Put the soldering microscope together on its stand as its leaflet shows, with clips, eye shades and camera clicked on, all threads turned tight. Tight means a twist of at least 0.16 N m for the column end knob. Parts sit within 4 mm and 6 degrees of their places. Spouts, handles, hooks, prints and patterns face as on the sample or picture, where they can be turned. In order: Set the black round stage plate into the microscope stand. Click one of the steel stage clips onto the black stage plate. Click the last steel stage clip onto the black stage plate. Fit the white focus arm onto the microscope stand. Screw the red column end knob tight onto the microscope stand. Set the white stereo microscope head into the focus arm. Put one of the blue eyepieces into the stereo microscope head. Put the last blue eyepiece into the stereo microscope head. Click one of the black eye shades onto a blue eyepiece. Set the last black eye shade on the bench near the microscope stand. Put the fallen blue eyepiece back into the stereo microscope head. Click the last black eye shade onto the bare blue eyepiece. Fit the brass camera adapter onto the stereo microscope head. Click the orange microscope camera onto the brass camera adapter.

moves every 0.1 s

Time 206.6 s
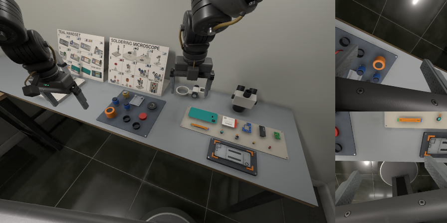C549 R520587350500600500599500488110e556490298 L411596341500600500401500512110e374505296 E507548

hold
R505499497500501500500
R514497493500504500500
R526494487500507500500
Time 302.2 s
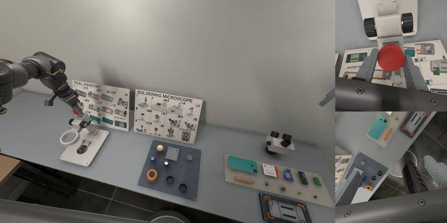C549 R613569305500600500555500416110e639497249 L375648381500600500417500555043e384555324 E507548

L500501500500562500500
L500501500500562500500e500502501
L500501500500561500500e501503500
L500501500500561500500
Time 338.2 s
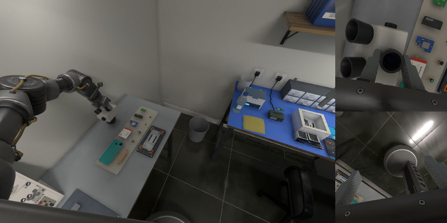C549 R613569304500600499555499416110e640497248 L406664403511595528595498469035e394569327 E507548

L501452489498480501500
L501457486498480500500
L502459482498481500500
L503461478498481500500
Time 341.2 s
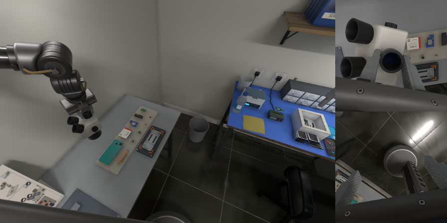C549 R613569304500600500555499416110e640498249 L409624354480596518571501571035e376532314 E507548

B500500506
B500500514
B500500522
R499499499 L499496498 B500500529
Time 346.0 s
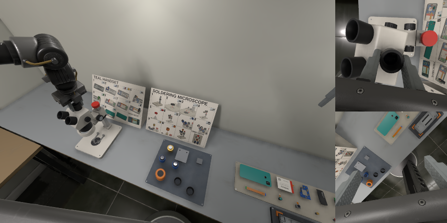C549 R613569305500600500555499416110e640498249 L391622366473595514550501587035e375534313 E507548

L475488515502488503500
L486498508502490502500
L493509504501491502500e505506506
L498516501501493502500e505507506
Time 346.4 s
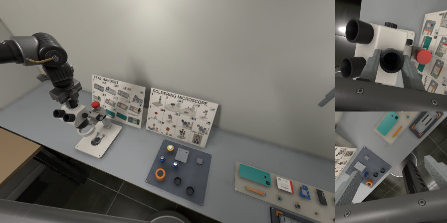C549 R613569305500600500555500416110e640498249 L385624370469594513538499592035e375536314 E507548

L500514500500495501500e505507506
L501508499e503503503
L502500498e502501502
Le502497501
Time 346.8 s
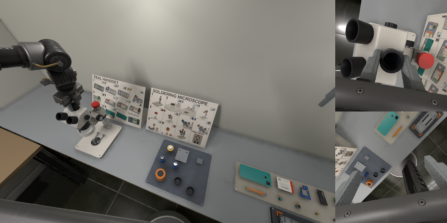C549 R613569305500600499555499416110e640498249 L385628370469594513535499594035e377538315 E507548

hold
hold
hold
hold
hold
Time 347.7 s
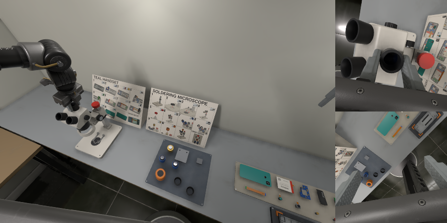C549 R613569305500600500555499416110e640498249 L385628370469594513535499594035e377538316 E507548

L501502499
L502507498500499501500
L502510498
L502508498
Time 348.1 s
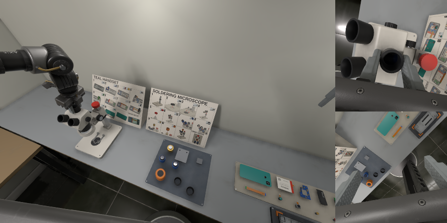C549 R613569305500600500555499416110e640498249 L385632370468594513534499594035e377540316 E507548

L501506499
L501504498
L502500499
hold
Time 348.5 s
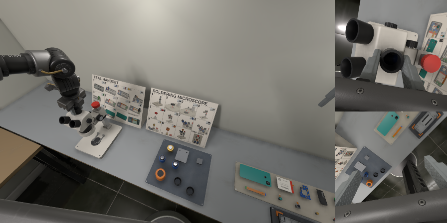C549 R613569305500600500555499416110e640498249 L385635370468594513534499594035e377542317 E507548

hold
L501496498
hold
L501500498
L501506498
L501513499
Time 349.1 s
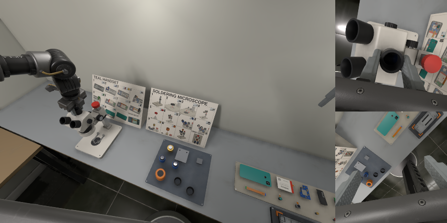C549 R613569305500600500555499416110e640498249 L385636370468594513534499594035e377543317 E507548

L501518499
L502519499
L502517499
L501512499
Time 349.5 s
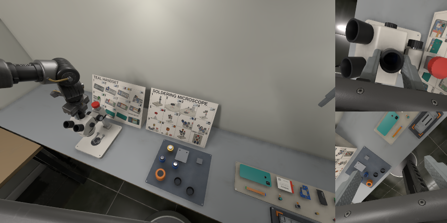C549 R613569305500600500555499416110e640498249 L385645370468594513534499594035e378548319 E507548

L501507498
L501502498
hold
hold
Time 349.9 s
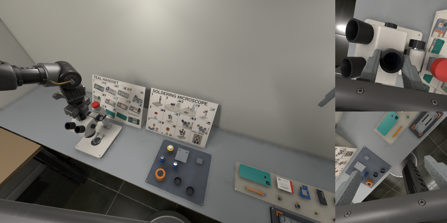C549 R613569305500600500555500416110e640498249 L385647370468594513534499594035e379549319 E507548

hold
hold
L501498499
L501500499500500500514
L500499499
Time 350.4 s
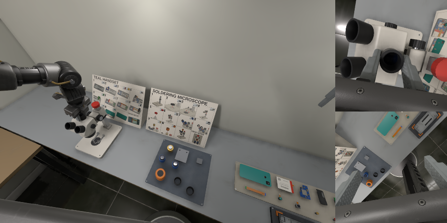C549 R613569305500600500555500416110e640498249 L385647370469594513534499594042e379549319 E507548

hold
hold
hold
hold
hold
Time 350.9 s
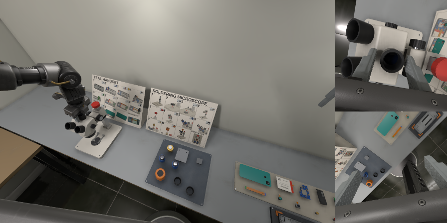C549 R613569305500600500555500416110e640498249 L385647370468594513534499594049e378549319 E507548

L500500500
hold
L500501501
hold
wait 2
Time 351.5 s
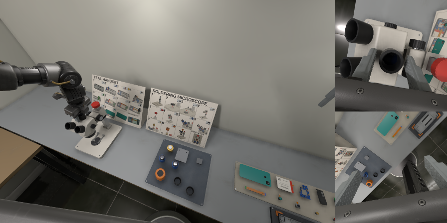C549 R613569305500600500555500416110e640498249 L385648370468594513534499594049e379549320 E507548

L500489499
L501478499
L505470498
L513473494499500499504
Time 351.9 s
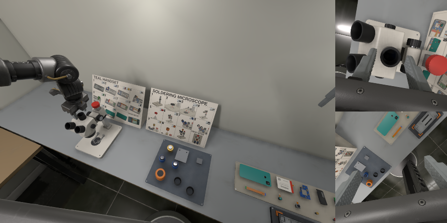C549 R613569305500600500555500416110e640498249 L386641370468594513534499594049e378546318 E507548

L528483490499501497500
L543494485498501496500
L554506483498501496500
L558512481497501496500e523502517
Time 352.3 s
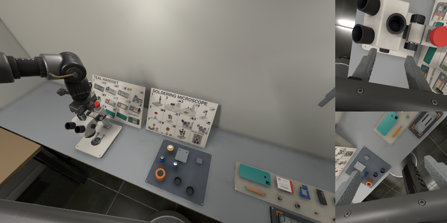C549 R613569305500600500555500416110e640498249 L402638365473596511535499594053e380544321 E507548

L558517481497501496500
L557519481497501495500
L556521482498501495500
L554521482498501495500
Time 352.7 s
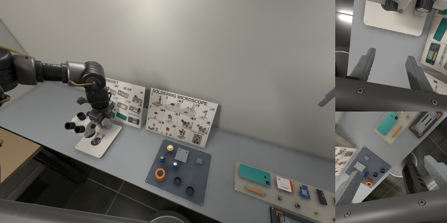C549 R613569305500600500555500416110e639498249 L423645358479597509537500593053e390547327 E507548

L554523482498501495500
L554524481498501495500e535516516
L555525482498501495500e536519515
L555526482498501495500e536522513
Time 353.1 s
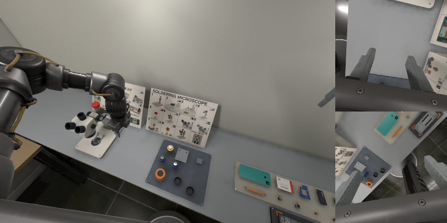C549 R613570305500600500555500416110e640498249 L444655351484599506538500593053e403554334 E507548

L554527482498501495500e537526511
L552527483498501495500e537525509
L552528483498501495500e538525507
L551530483498501495500e539526505
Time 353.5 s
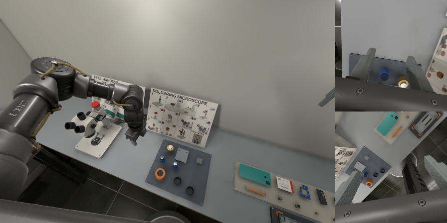C549 R613569305500600500555500416110e640498249 L464665344491599504539500592053e417563337 E507548

L551531483498501495500e538528502
L550532483498501495500
L547532485498501495500
L543533486499501496500
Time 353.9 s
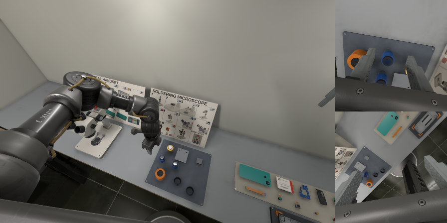C549 R613569305500600500555500416110e639498249 L482678338497600501540501592053e432575337 E507548

L535531488499501496500
L528529490
L517525494
L511520497500500499500
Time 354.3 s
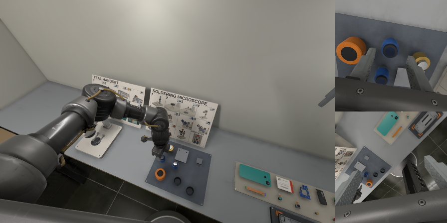C549 R613569305500600500555500416110e639498249 L492687335499600500541500591053e442584335 E507548

L504512499
hold
hold
hold
L499507499
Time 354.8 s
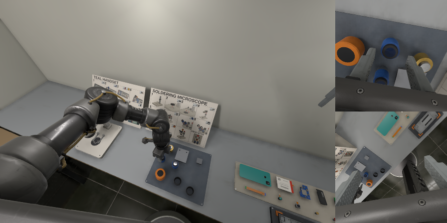C549 R613569305500600500555500416110e640498249 L493690335500600500541500591053e443587334 E507548

L498516499
L498521498
L499520500
L499518500e504509496
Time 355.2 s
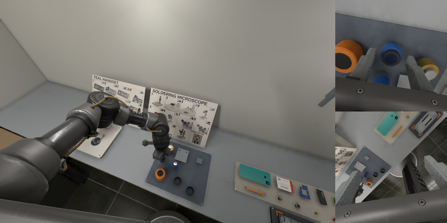C549 R613569305500600500555500416110e639498249 L493696334500600500541500591053e443591332 E507548

L499516500
hold
L500504499
hold
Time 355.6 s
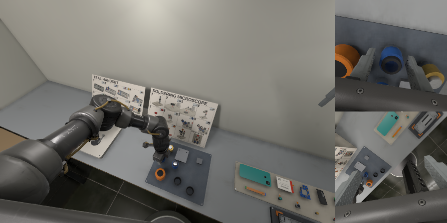C549 R613569305500600500555500416110e639498249 L493701334500600500541500591053e445593331 E507548

L500500500500500500460
L500499500500500500460
L500499500500500500460
L500500500500500500460
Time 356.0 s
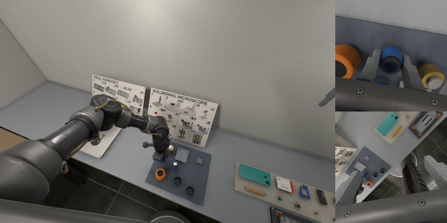C549 R613569305500600500555500416110e639498249 L493701334500600500541500591035e445593331 E507548

L500500500500500500490
L500500500500500500490
L500500500500500500490
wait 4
L499489500501500499500
L496478500502500499500
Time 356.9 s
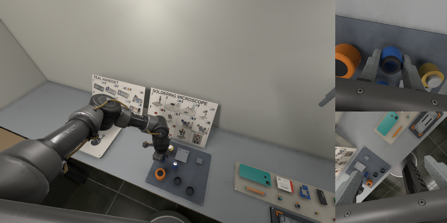C549 R613569305500600500555500416110e639498249 L492699334500600501541499591035e444593331 E507548

L486464502504499498500
L474459501506499498500
L464455502507499497500e453467510
L459457502507500497500e449467506
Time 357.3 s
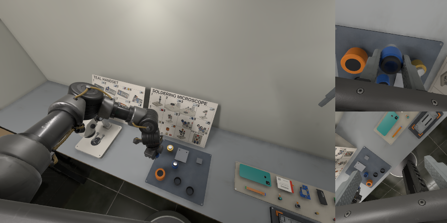C549 R613569305500600500555500416110e639498249 L483683335503600509539491591035e431583335 E507548

L456458502507499497500e447467502
L454461502508499497500e446471496
L454463502508499497500e443472492
L452464503508500497500e442473486
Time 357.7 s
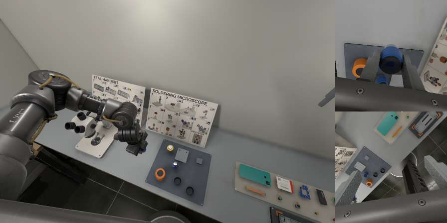C549 R613569305500600500555500416110e639498249 L466669336507598519538479590035e410571334 E507548

L451465503508500497500e440475480
L450466503508499497500e439476474
L448468503508499497500e434479466
L447469503508499497500e433480458
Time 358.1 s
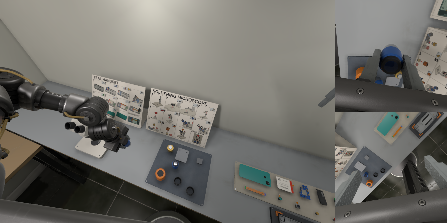C549 R613569305500600500555500416110e640498249 L447656337511595529536469588035e387562325 E507548

L447471503508499497500
L447472503508499497500
L446475504508499497500
L445476505508500497500
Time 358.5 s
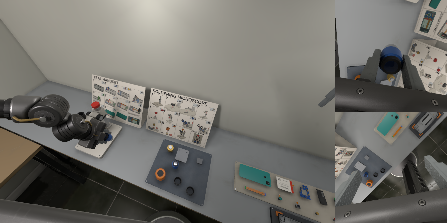C549 R613569305500600500555500416110e640498249 L426646338514591539534458584035e362557304 E507548

L443478504508500497500
L443480504508499497500
L442482505508499496500
L443485506508499496500
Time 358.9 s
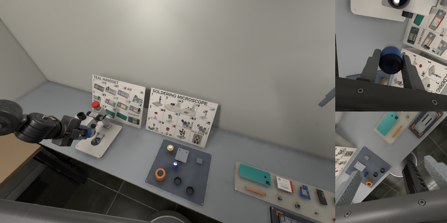C549 R613569305500600500555500416110e640498249 L405638340518586548531449580035e347557274 E507548

L442487507509499497500
L441491508508499497500
L442494509508500497500
L446497510508500497500e498503467
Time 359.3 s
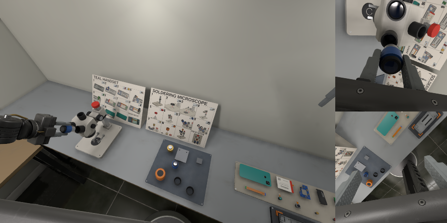C549 R613569305500600500555500416110e640498249 L383635343522579557528439574035e342557253 E507548

L454502510506499498500e500505480
L463505512505499498500
L476508513
L486512511
